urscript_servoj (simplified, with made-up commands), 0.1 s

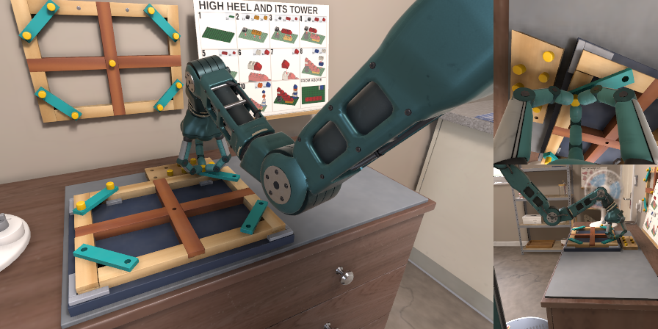R joints 14 30 89 -13 -80 -162, 571 -152 52, 1 -1 -100, -82 57 -1, 10, tips 0 -13 135, 11 6 135, -12 7 135. Torso joints 710. Base. Camera 102 296 386, 55 -71 -44, -78 -62 3
servoj([0.2503, 0.5209, 1.5470, -0.2298, -1.3940, -2.8264])
rq_move(238)
set_thumb([0.000, -0.013, 0.135])
set_index([0.011, 0.006, 0.135])
set_middle([-0.012, 0.007, 0.135])
set_torso([0.710])
set_base([0.000, 0.000, 0.0000])

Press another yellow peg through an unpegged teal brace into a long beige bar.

servoj([0.2497, 0.5196, 1.4970, -0.2303, -1.3659, -2.8189])
rq_move(244)
set_thumb([0.000, 0.005, 0.120])
set_index([-0.014, -0.008, 0.109])
set_middle([0.013, -0.007, 0.110])
set_torso([0.709])
set_base([0.000, 0.000, -0.0004])
